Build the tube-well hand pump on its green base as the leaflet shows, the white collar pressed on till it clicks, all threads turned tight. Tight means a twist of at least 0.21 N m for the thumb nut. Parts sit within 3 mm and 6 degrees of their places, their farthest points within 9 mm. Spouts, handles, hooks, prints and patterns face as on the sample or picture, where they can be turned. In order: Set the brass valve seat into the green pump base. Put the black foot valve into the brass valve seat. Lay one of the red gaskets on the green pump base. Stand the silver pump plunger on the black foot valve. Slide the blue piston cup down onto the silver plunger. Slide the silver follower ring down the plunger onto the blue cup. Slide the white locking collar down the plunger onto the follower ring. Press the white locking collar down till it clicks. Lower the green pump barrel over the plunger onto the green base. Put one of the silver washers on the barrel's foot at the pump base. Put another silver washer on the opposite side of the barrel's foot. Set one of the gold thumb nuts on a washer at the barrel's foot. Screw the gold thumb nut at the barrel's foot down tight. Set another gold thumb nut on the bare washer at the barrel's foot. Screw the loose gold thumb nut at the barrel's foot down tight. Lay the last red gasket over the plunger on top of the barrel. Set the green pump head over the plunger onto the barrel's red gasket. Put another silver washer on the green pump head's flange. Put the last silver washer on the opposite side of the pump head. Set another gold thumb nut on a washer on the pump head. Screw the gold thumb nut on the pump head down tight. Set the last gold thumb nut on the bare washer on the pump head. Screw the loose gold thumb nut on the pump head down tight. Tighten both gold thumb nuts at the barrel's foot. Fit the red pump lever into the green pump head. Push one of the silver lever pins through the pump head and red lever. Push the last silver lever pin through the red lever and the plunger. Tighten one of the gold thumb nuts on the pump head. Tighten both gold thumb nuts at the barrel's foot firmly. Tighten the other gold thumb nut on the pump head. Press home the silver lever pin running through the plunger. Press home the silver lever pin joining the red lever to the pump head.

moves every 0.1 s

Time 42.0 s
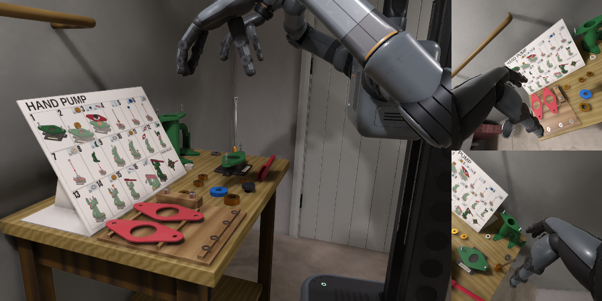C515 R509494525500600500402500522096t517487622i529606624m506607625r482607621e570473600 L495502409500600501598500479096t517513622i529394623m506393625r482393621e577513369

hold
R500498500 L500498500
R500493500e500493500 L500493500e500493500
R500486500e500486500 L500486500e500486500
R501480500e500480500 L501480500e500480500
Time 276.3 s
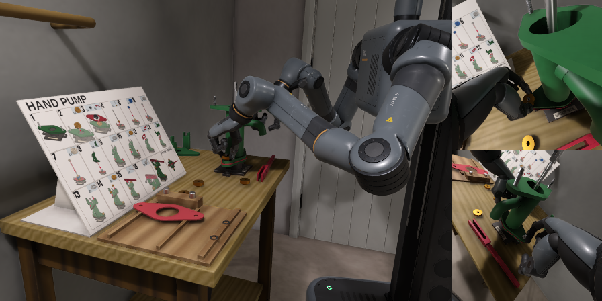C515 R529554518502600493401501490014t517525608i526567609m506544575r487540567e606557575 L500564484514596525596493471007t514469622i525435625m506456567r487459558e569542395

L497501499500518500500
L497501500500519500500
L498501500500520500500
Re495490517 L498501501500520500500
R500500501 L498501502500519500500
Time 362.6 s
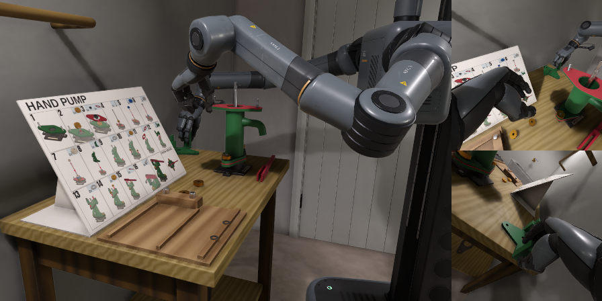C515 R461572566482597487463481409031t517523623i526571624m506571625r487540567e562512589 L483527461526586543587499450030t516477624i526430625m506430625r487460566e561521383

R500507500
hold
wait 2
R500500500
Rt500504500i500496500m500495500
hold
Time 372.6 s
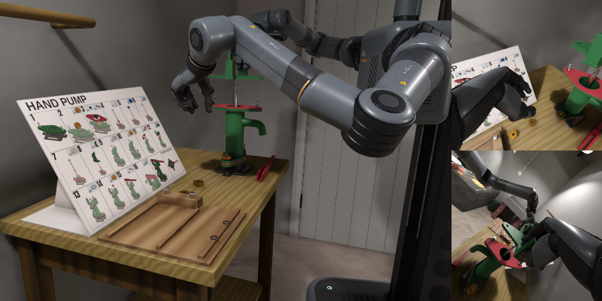C515 R511502516474592471471464411011t517533622i525561625m506561626r486543556e592481613 L482527461526586543587499450030t516477624i526430625m506430625r487460566e561521383

hold
hold
hold
hold
R500498500
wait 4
R501499500
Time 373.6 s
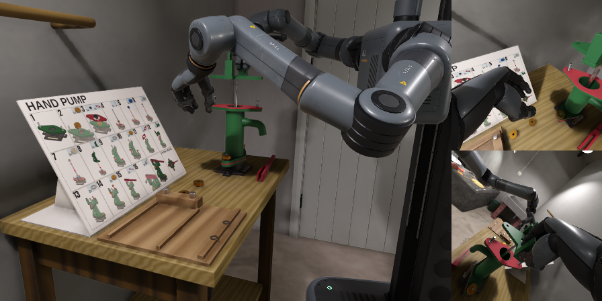C515 R510502516474592471471464411011t518533622i525561625m506561626r486543556e592481613 L482527461526586543587499450030t516477624i526430625m506430625r487460566e561521383

R500501500499498500500
R500502500
R500502500498498501500
R500503499498499501500
R501502499
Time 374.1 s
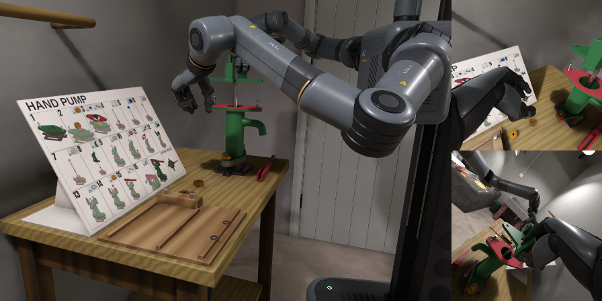C515 R510504516475592470474464411011t518533622i525561625m506561626r486543556e591483612 L482527461526586543587499450030t516477624i526430625m506430625r487460566e561521383

R501502500
R501503500
R501503500
R501502500
R501501500
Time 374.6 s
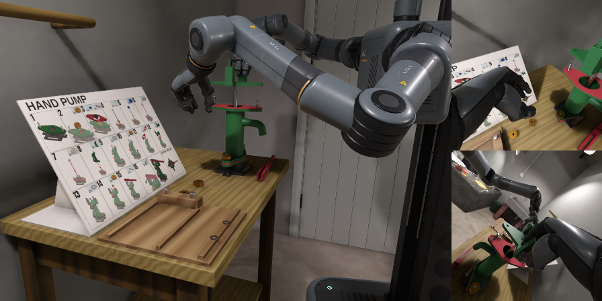C515 R510507516476592470474464411011t518533622i525561625m506561626r486543556e591484613 L482527461526586543587499450030t516477624i526430625m506430625r487460566e561521383

hold
hold
hold
R501502499t505535484m500474483
R501507499499499501500
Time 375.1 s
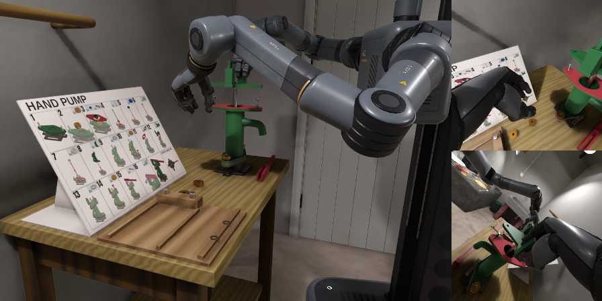C515 R510508516475592470474464411011t518533622i525561625m506561626r486543556e591484613 L482527461526586543587499450030t516477624i526430625m506430625r487460566e561521383

R501510499
R500509500
R501507500
R501506500
R501505500
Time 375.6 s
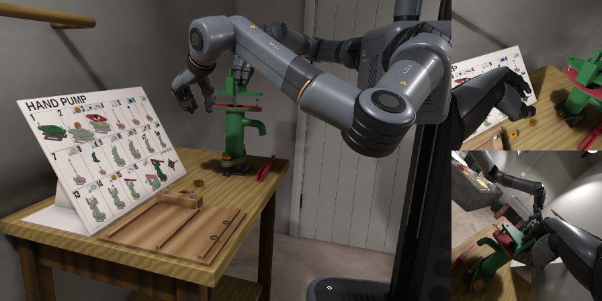C515 R510514516475592470475464410012t517533623i525561625m506560625r486543556e591486613 L482527461526586543587499450030t516477624i526430625m506430625r487460566e561521383

R501504500
hold
hold
hold
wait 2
R501498500499500500500
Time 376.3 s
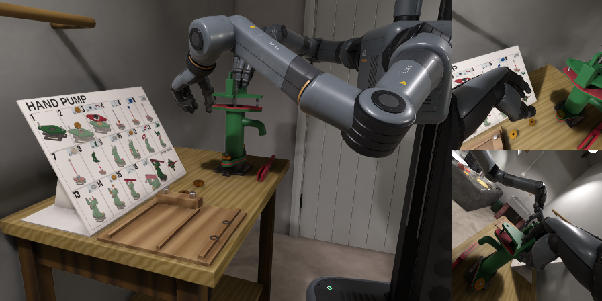C515 R510515516476592470475464410012t517533623i525561625m506560625r486543556e591487613 L482527461526586543587499450030t516477624i526430625m506430625r487460566e561521383

hold
R501499500499501500500
R501500500499501500500
R501502500
R501503500
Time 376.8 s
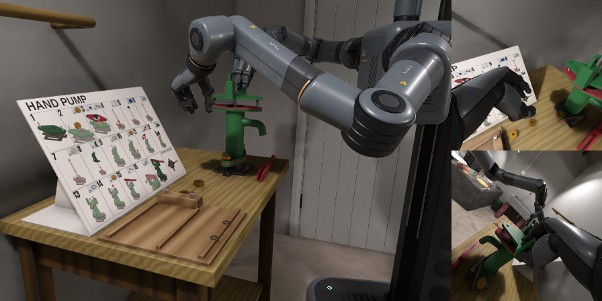C515 R510517516476593471473465410012t517533623i525561625m506560625r486543556e591487613 L482527461526586543587499450030t516477624i526430625m506430625r487460566e561521383

R501503500
R501503500
R501503500
R501503500
R501503499
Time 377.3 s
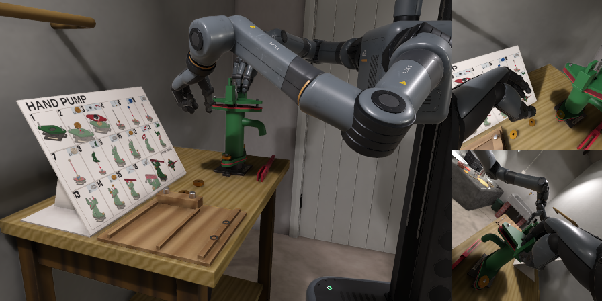C515 R510520516476593471473465410012t517533623i525561625m506560625r486543556e591488613 L482527461526586543587499450030t516477624i526430625m506430625r487460566e561521383

R501503499
R500503500
R500503500
R501502500
hold
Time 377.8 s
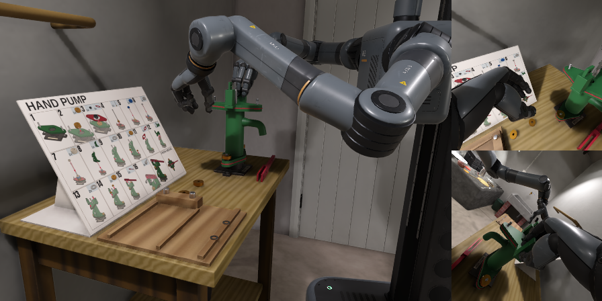C515 R510522516476593471473465410011t517533623i525561625m506560625r486543556e591489613 L482527461526586543587499450030t516477624i526430625m506430625r487460566e561521383

R501498500
hold
hold
R501499500
hold
hold
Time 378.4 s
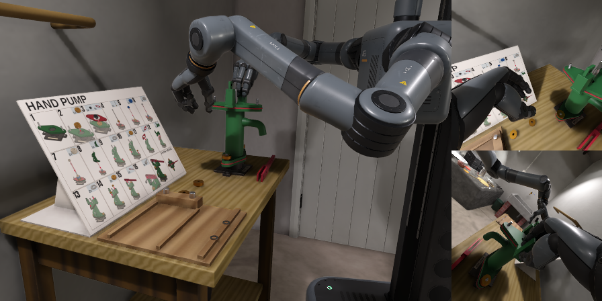C515 R510522516476593471473465410011t517533623i525561625m506560625r486543556e591489613 L482527461526586543587499450030t516477624i526430625m506430625r487460566e561521383

R500499500
hold
hold
R501501499500500500500t503527489i498481491m500480488
Rt501510498i499493498m500493497
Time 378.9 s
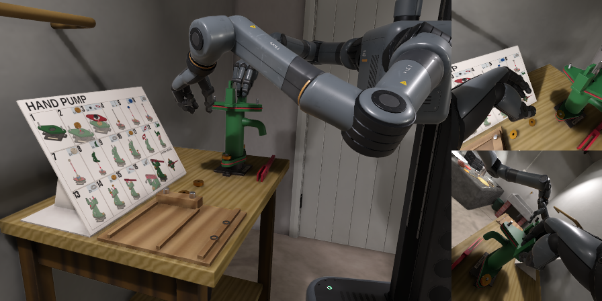C515 R510523516476593471473465410011t517532623i525560624m506560625r486543556e591489613 L483527461526586543587499450030t516477624i526430625m506430625r487460566e561521383

Rt500499500i500501500m500501500
Ri500502500m500502500
R500501500t500499500i500502500m500502500
Rt500498500i500502500m500502500
Rt500495500i500505500m500506500r500499502
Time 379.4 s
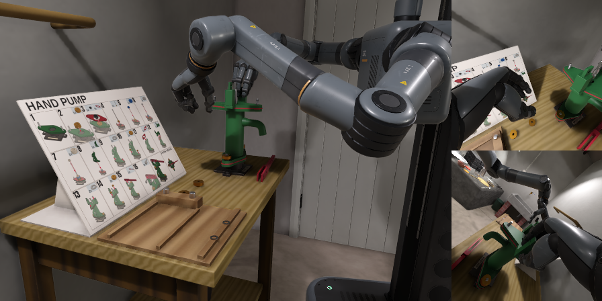C515 R510523516476593471473465410018t517530623i525564625m506563626r486543556e591489613 L483527461526586543587499450030t516477624i526430625m506430625r487460566e561521383

Rt500488500i501511500m500511499r500499505
Ri501509500r500499506
Rt500494500r500499505
Rr500499505
Rr500499504
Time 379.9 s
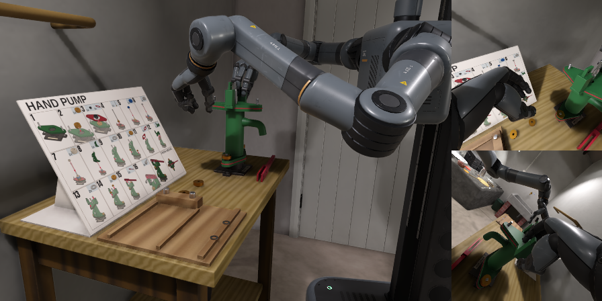C515 R510523516476593471473465410039t517519623i526574625m506574625r487541563e591489613 L483527461526586543587499450030t516477624i526430625m506430625r487460566e561521383

Rr500499503
hold
Rr500500501
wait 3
R500498500
R501491500
R501483500
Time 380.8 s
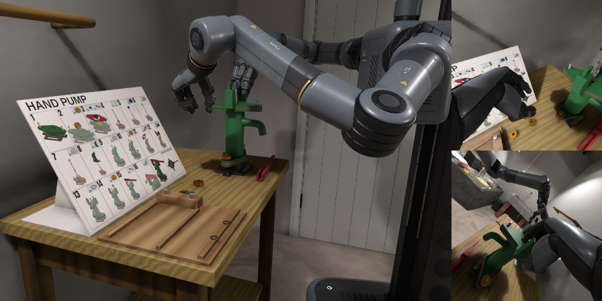C515 R510521516476593471473465410039t517519623i526574625m506574625r487540566e591489613 L483527461526586543587499450030t516477624i526430625m506430625r487460566e561521383

R500479500e499489499
R500478500e499490499
R501476502
R502474504
R502472507
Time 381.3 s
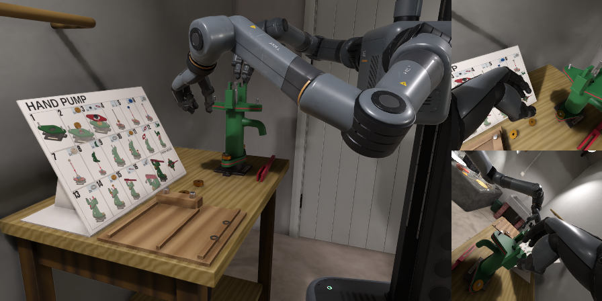C515 R511509517476593471473465410039t517519623i526574625m506574625r487540566e592484613 L483527461526586543587499450030t516477624i526430625m506430625r487460566e561521383

R502473507
R502483505
hold
R500500500
hold
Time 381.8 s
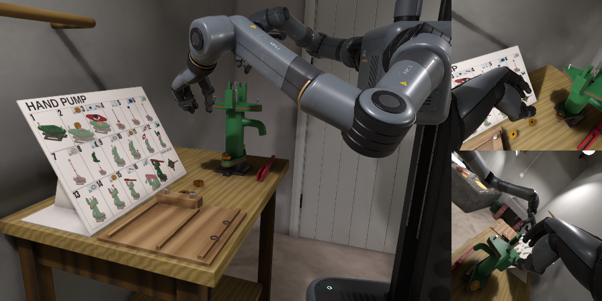C515 R512501519476593471473465410039t517519623i526574625m506574625r487540566e593482613 L483526461526586543587499450030t516477624i526430625m506430625r487460566e561521383

hold
hold
R500497500e500495500 L500497500e500497500
R500492500e500490500 L500492500e500492500
R500486500e500485500 L500486500e500486500
R501482500e500482500 L501481500e500481500
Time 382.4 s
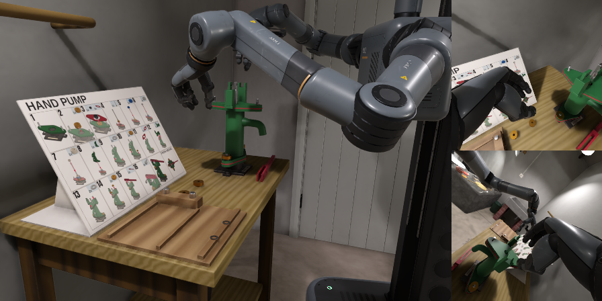C515 R511498519476593471473465410039t517519623i526574625m506574625r487540566e593478613 L482523461526586543587499450030t516477624i526430625m506430625r487460566e561518383

R501477500e499479500 L501477500e500478500
R500473500e499477499 L500473500e499476500
R500474500e499477499 L500474500e498476500
R500479500e500479500 L500479500e500480500
R500481500e500480500 L500481500e500481500
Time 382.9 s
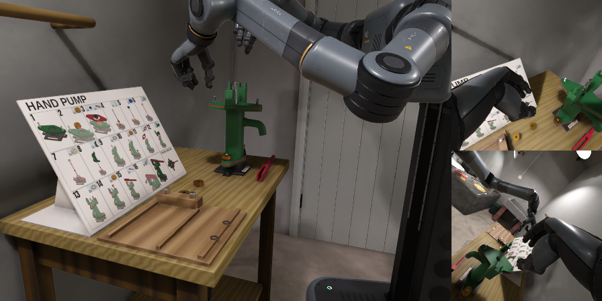C515 R511485519476593471474465410039t517519623i526574625m506574625r487540566e593467613 L483510461526586543587499450030t516477624i526430625m506430625r487460566e560506383

R500481500e500481500 L500481500e500481500
R500480500e499481500 L500480500e500480500
R500479500e499480500 L500479500e500479500
R500480500e500479500 L500480500e501480500
R500480500e500479500 L501480500e501480500
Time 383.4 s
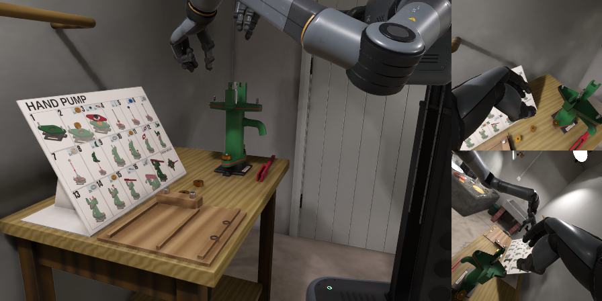C515 R511474519476593471473465410039t517519623i526574625m506574625r487540566e592456613 L482499461526586543587499450030t516477624i526430625m506430625r487460566e560495383

R500479500e500478500 L501479500e500479500
R501479500e500479500 L500479500e500479500
R501479500e500479500 L500479500e500479500
R500479500e500479500 L500479500e500479500
R500479500e500479500 L500479500e500479500
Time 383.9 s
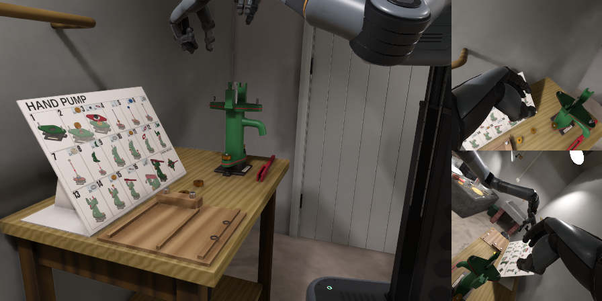C515 R511463519476593471473465410039t517519623i526574625m506574625r487540566e592444613 L483488461526586543587499450030t516477624i526430625m506430625r487460566e560484383

R500479500e500479500 L500479500e500479500
R500479500e500479500 L500479500e500479500
R500481500e500479500 L500481500e501480500
R500485500e501480500 L500484500e502481500
R500489500e501485500 L500489500e502486500
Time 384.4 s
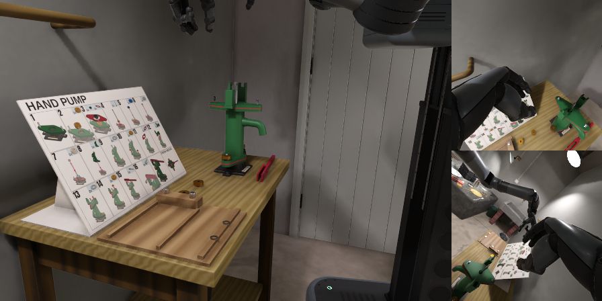C515 R511453519476593471473465410039t517519623i526574625m506574625r487540566e593433613 L482478461526586543587499450030t516477624i526430625m506430625r487460566e561473383

hold
hold
hold
hold
hold
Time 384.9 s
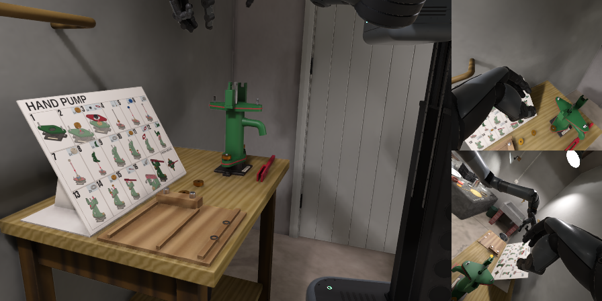C515 R511452519476593471473465410039t517519623i526574625m506574625r487540566e593432613 L482477461526586543587499450030t516477624i526430625m506430625r487460566e561472384

hold
R501499500 L501499500t500502500i500497500m500502499
Lt500512502i501486502m500514490
Lt500525501i502474501m500524473
Lt501532498i503472499m500523462
Lt501525496i502479496m500513465
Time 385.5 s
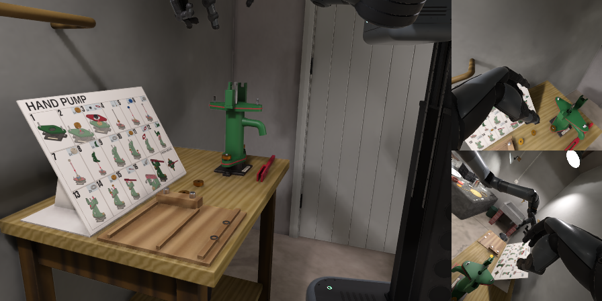C515 R511451519476593471473465410039t517519623i526574625m506574625r487540566e593431613 L483477461526586543587499450047t516493626i527410627m506449607r487460566e561471383

Li501489497m500504479
Lm500501491
Lm500500495
Lm500499496
hold
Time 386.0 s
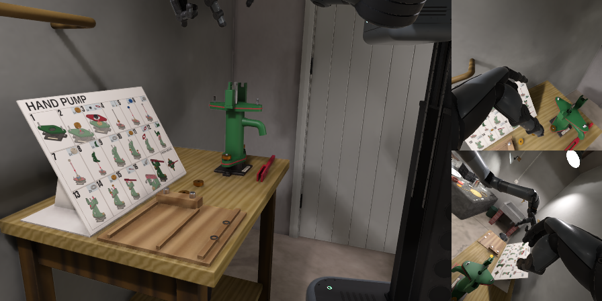C515 R511451519476593471473465410039t517519623i526574625m506574625r487540566e593431613 L483477461526586543587499450070t517512622i529395624m506457577r487460566e561471383

hold
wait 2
Re496513500
Re492524499
Re490531497
Re489535496 Le500501500
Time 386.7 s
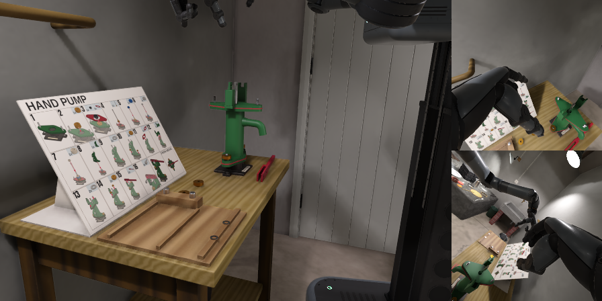C515 R512451519476593470474465410039t517519623i526574625m506574625r487540566e591438613 L483477461526586543587499450071t517513622i529395624m506456575r487460566e561472383

R500498500e485547492
Re486546489
R499499501e486540486
Re486540483
Re486540479
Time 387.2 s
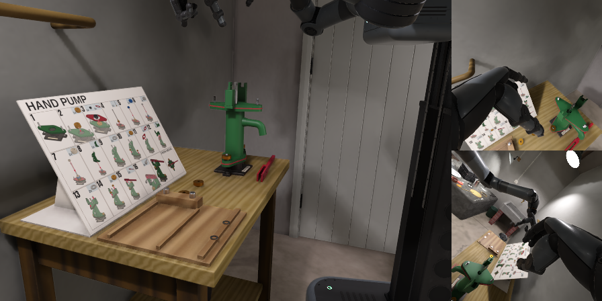C515 R511451519477593470474465410039t517519623i526574625m506574625r487540566e584461607 L483477461526586543587499450071t517513622i529395624m506456575r487460566e561472383

R500499500e490527484
Re495512492
hold
hold
hold
hold
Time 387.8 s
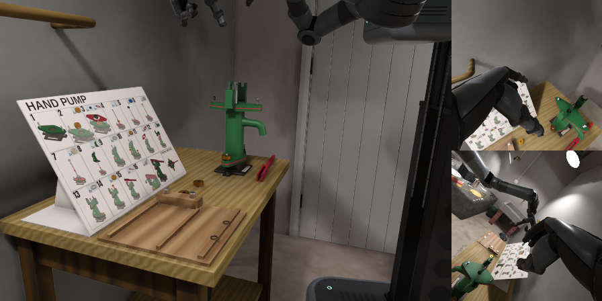C515 R512451519477593471474465410039t517519623i526574625m506574625r487540566e581468602 L483477461526586543587499450071t517513622i529395624m506456575r487460566e561471383

R499512504500505498500 L502511493498494499500t500489502i500504501
R497525509500511495500 L505522485496488499500t500484501i499510501
R497531513500514493500 L508530480495485498500t500483496i499512501
R497531515500515492500 L509532478495483498500t500487492i499513498
R496533516500516492500 L509535476494482498500t500488485i499512492
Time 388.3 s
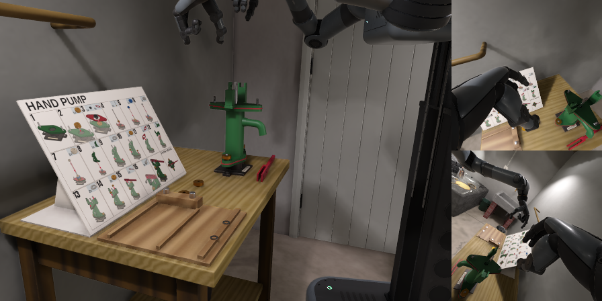C515 R510462523480594474457468416039t517519623i526574625m506574625r487540566e589472605 L485486455520588542594495466048t517496621i528406625m506456575r487460566e571474378

R495532516500517493500 L508534476494482498500t500489488i499513486
R495531517500517493500 L507534477494482498500t500489492i499511486
R496531517500517492500 L508535476493481497500t500490497i499510491
R496529517501517493500 L509534476493482497500t500489499i499510497
R497529517501517493500 L508534476494482498500t500496500i499511500
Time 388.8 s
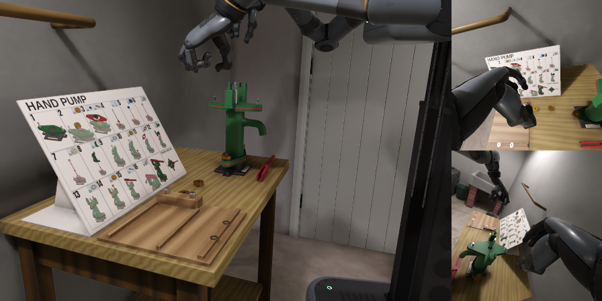C515 R508480533487597480427477436039t517519623i526574625m506574625r487540566e599475607 L489507440510593537599488504019t517477608i526427609m506456575r487460566e583476374

R497529516500517493500 L508534476494482498500i500505500
R498529516500517493500 L508534476494482498500i500504500
R498529516501517493500 L508535476493482498500
R499528516501517494500 L508535477493482498500t500498500i500502500
R500527515500517494500 L508534477494482498500t500500499
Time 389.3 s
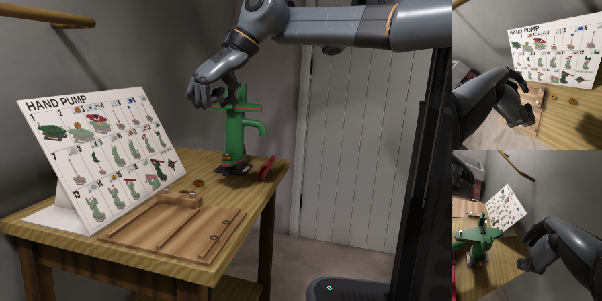C515 R507495541493598483409487460039t517519623i526574625m506574625r487540566e605478607 L493524428503596529593487535015t517476608i526434609m506456575r487460566e592482374

R502528515500517494500 L508535478494482497500t500495499i499505498m500500499r500500499
R503527514500517494500 L508535478494482497500t500498500i500501500m500501500r500500501e505511507
R504527514500517494500 L507535478494482498500t500497500i500503499m500500499r500501500e503511508
R504524512500516495500 L507535478493482498500i500498501m500500501r500500501
R504520509500513495500 L507536479493481498500
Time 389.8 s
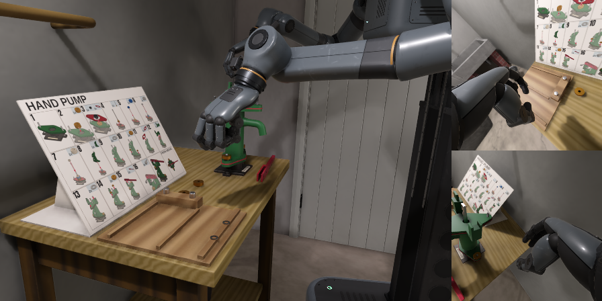C515 R509509549499599484401497490039t517519623i526574625m506574625r487540566e611484604 L496543416499598518575488565009t517472607i525437608m506456574r487460567e595489379

R502511505501508497500 L506536481494482498500
L506538482494482498500t500501500i500499500
R500500500500500500500 L505539483494482498500
L505538484494482498500e490514518
L504535488494483498500e488512518
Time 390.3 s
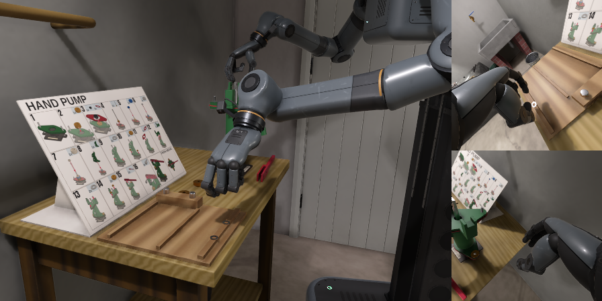C515 R510513551501599484400501500039t517519623i526574625m506574625r487540566e612485603 L500565404499600506545495589010t517472607i526435609m506456575r487460567e593497388

L503529492495487498500
L501517496497493499500
L501506498499497500500
hold
hold
